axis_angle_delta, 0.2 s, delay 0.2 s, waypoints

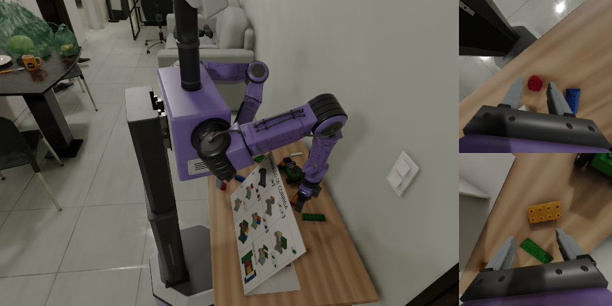R 456 -193 46, 0 0 -100, 84 55 0, 80. L 169 20 38, -8 15 -99, 87 50 0, 48. Base. Camera -88 -759 934, 25 71 -66, 95 -31 3

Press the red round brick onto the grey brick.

right position: 0.0 0.0 0.0; rotation: 0.31 -0.44 -0.84 0.5
left position: 0.0 -0.1 -1.8; rotation: -0.04 -0.02 -1.00 0.7
base: 0.0 0.0 0.1
